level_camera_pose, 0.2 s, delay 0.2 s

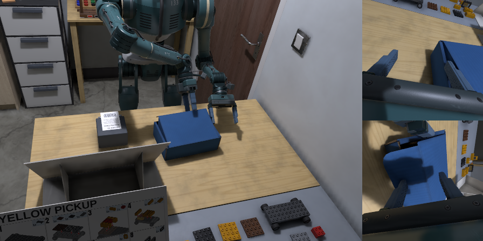R 139 802 1004, 25 72 -65, 27 -69 -67, 67. L 295 834 975, 17 49 -85, -98 -3 -21, 100. Base. Camera 926, 8 66 75, 99 -12 0
R535700501525572435527431433067 L574709494517549415402497479100 B500500500

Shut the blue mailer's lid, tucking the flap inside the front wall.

R536695497524576440529435429066 L574712494518553417402501480100
